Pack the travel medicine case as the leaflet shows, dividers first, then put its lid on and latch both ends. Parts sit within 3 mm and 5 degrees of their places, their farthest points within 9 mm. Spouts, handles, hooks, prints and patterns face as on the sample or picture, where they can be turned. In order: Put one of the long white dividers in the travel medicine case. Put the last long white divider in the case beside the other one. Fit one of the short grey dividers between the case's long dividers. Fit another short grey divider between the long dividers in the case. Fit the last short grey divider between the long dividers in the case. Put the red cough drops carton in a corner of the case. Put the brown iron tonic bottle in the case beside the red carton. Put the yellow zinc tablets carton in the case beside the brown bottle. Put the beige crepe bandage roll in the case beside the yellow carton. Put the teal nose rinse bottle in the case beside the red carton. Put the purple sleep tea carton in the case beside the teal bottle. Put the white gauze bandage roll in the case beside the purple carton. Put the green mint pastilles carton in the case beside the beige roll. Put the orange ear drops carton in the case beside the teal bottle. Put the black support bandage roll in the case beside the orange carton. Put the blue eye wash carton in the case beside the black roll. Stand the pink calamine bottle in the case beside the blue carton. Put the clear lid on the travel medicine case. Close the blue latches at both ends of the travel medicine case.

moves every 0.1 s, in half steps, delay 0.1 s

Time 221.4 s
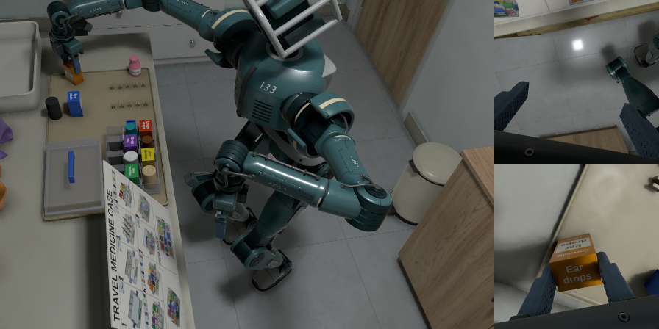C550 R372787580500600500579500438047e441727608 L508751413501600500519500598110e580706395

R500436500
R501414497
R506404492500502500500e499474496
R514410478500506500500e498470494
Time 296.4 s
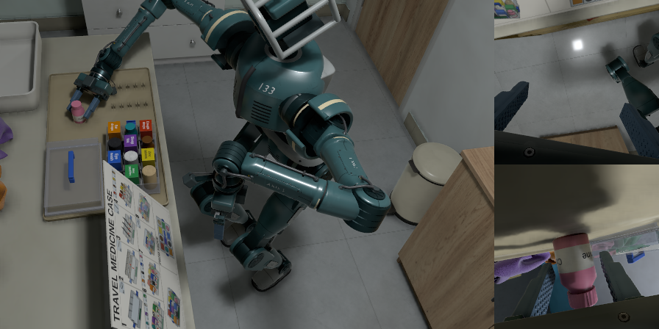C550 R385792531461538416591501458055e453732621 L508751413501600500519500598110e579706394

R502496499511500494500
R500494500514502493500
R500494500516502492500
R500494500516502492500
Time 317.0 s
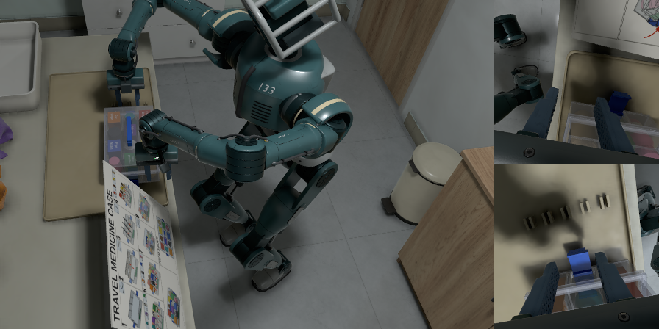C550 R426786540499600500598501518045e445726613 L459783463501600499401501483044e514703419

L432516488
L445512489
L461510492
L480506496
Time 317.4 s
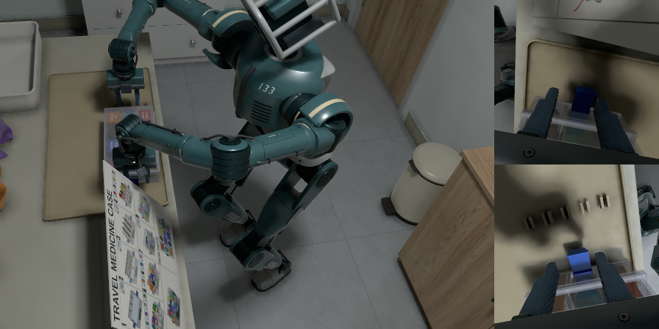C550 R426786540499600500598501518045e445726613 L445786461501600500402501481044e507710426

hold
hold
R500512500 L499510498
R500524500 L499524498
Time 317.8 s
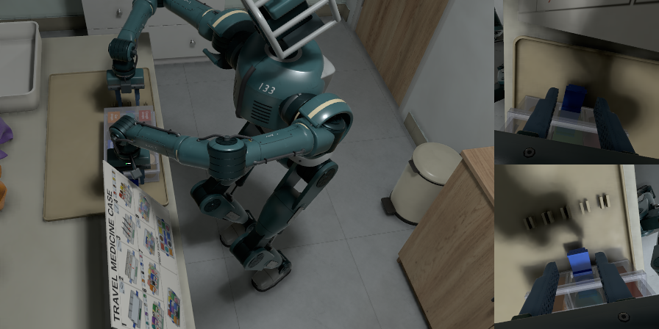C550 R426786540499600500598501518045e445726613 L442787461500600500402500481044e506711427

R501536502 L501536497500498500500e496512501
R499540503 L501540497
R499538503 L501538497
R499528503 L500530500
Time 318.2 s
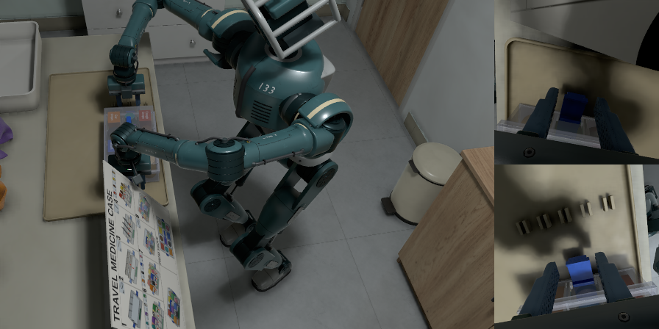C550 R426793540499600500598501518045e444727612 L442794460500600500402500481044e505714427

R501516502 L500514500
hold
L500500500
R500500500500500500484 L500500500500500500485
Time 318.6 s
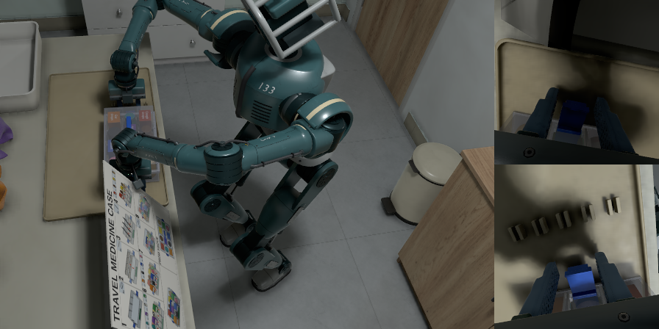C550 R426797540499600500598501518045e444728612 L442798460500600500402500480044e504717427

hold
hold
hold
R497498499
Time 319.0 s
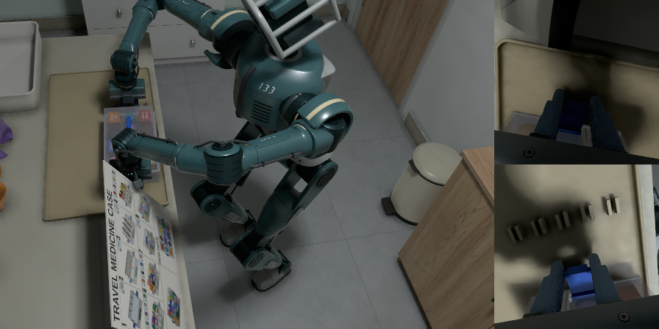C550 R426797540500600500598500518030e444728612 L442798460500600500402500480030e504717427

R499494498 L500496500
R499488498 L500490500
R499484496 L501484502
R499482496 L499482504
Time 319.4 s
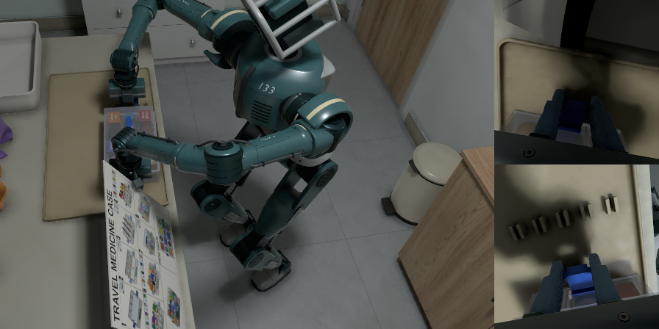C550 R426795540500600500598500518030e444728612 L442797460500600500402500481030e504716427

R500480494e497488497 L498482507e501494502
R501482491 L499480509e499490504
R502484489 L498482511e500486506
R502486489500500500506 L498486511500500500506e500488506
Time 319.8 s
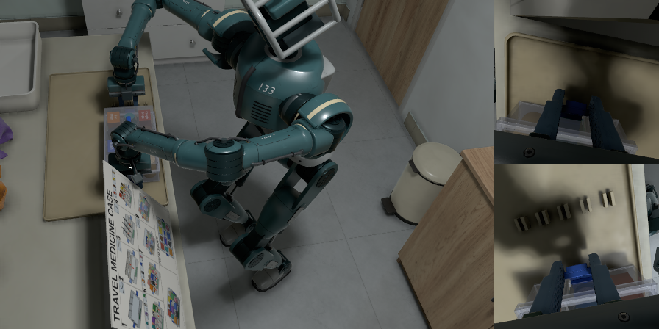C550 R426792539499600500598501518030e444726611 L442793462500600500402500481030e505714428

R501490491 L498490507
L499496503
hold
R501502502
R499502511 L503502490
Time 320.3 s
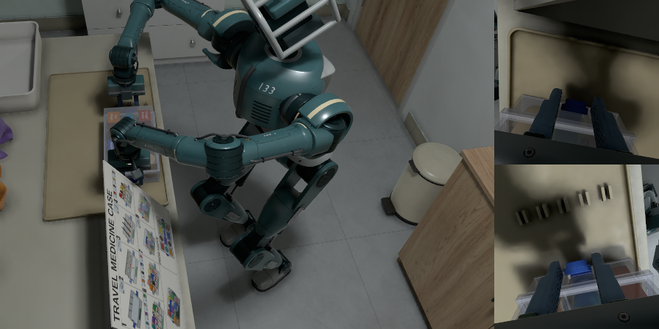C550 R427790537499600500598501519036e443726610 L442791463500600500402500481036e504713429

R498502520 L504504482
R497504522 L505504477
R496504520 L504502480
R498502511 L502502487
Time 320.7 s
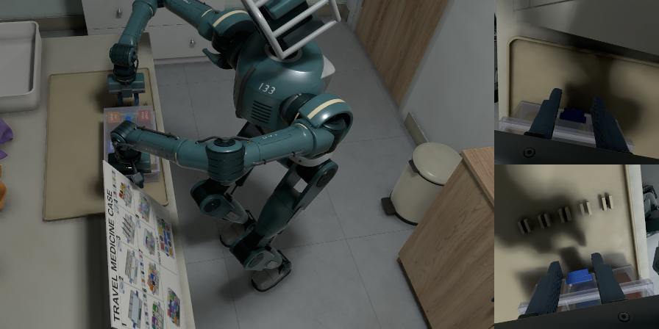C550 R426790541499600500598501518036e445726613 L442792460500600500402500481036e505713427

hold
hold
R500500500500500500464 L500500500500500500464
hold
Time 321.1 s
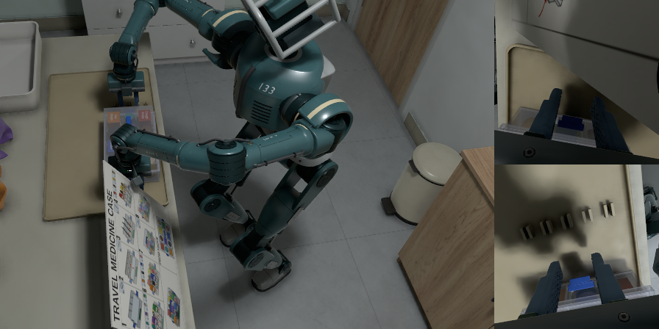C550 R426791542499600500598501518036e446726614 L443792458500600500402500481036e506714426

hold
hold
hold
hold
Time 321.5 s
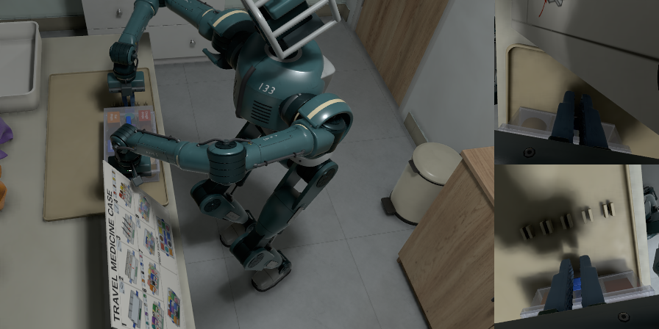C550 R426791542499600500598501519006e446726614 L443792458500600500402500481003e506714426

L499498503
R501494489 L498494511
R504490480 L496490520
R504490475 L495490523
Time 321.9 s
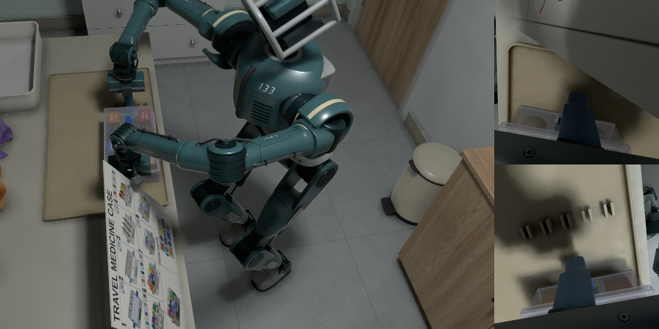C550 R426790541499600500598501518000e445726613 L442792459500600500402500481000e506713426

R504494475 L495494523
R504500480 L496498520
R502500482 L498500518
R504500480 L496502520
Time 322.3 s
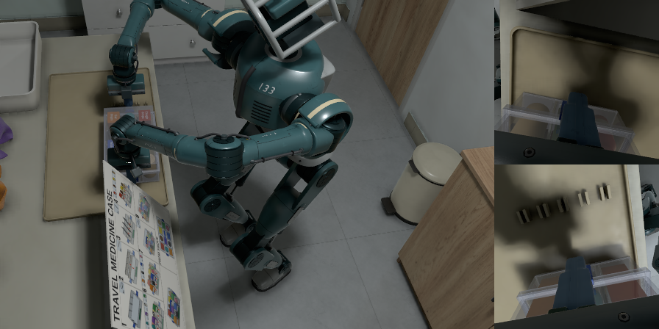C550 R427789537499600500598501518000e442725610 L441790464500600499402500480000e504713429

R505502477 L496502525
R504502480
hold
L496504520
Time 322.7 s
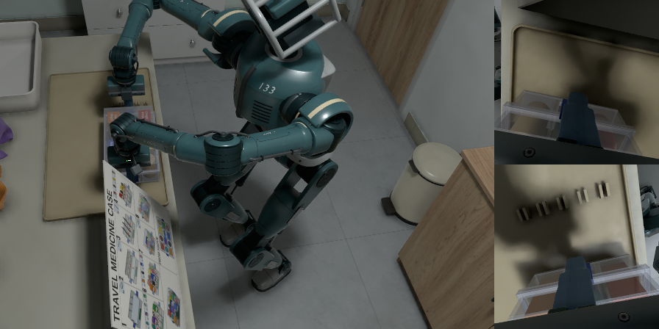C550 R427788536499600502598501518000e441725608 L441789464501600497402500480000e503713430

hold
L496504518
R501502491 L499504509
R499502503 L501504496
R496496520 L505498479e514494480
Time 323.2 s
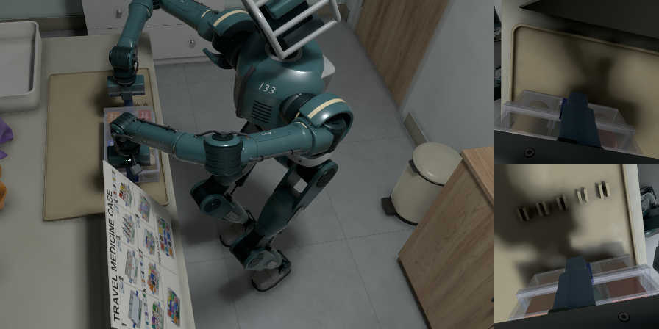C550 R427788536499600502598501518000e441725608 L441789464501600498402500480000e504713430

R495484534497500499540 L507484464503500501540e517484477
R497460527497500499540 L503458473503500501540
R498438511500500500540 L502438489500500500540
R498430505500500500540 L502430495500500500540
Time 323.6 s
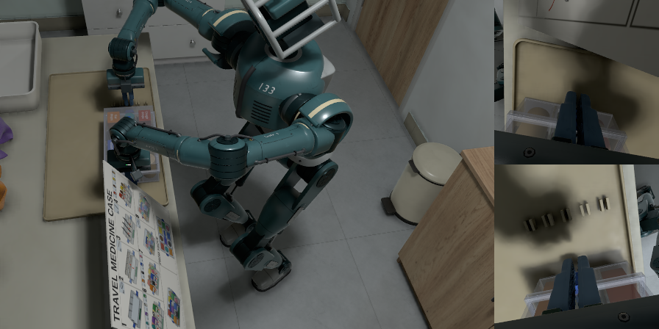C550 R426784541500600499598501519010e446726614 L442785459500600500402500481008e507710426

R499432504500500500540 L501432496500500500540
R499448504500500500540 L501448496500500500540
R501468502500500500533 L499466498500500500535
R500484500 L500484500
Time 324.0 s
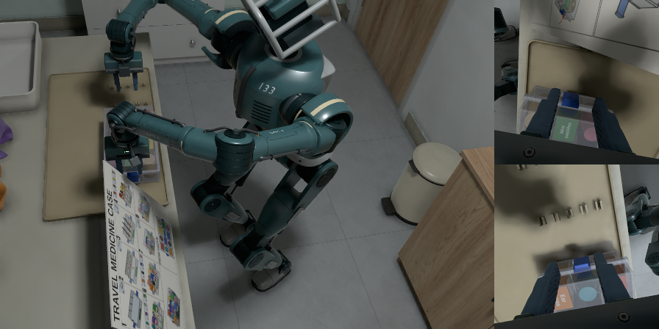C550 R426770542499600499598501519046e446724614 L442771458500600500402500481044e509704426

hold
hold
hold
hold
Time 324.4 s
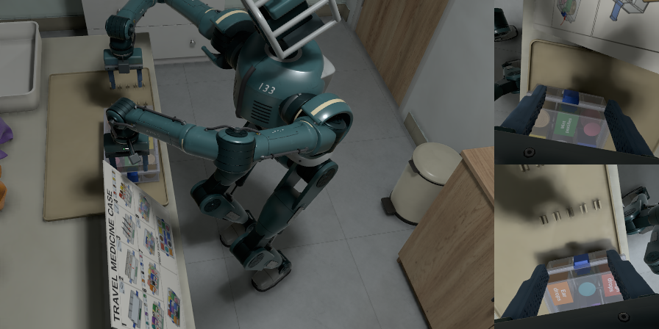C550 R426768542499600499598501519070e446723614 L442769458500600500402500481070e509703426

hold
hold
hold
hold
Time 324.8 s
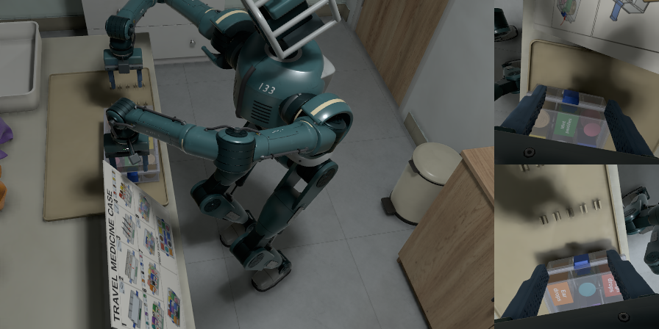C550 R426768542499600499598501519070e446723614 L442769458500600500402500481070e509703426

hold
hold
hold
hold
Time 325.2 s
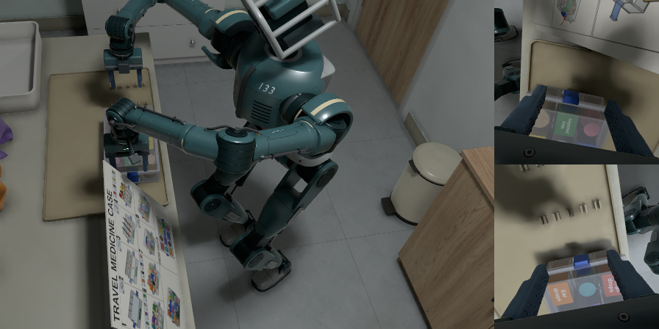C550 R426768542499600499598501519070e446723614 L442769458500600500402500481070e509703426

done
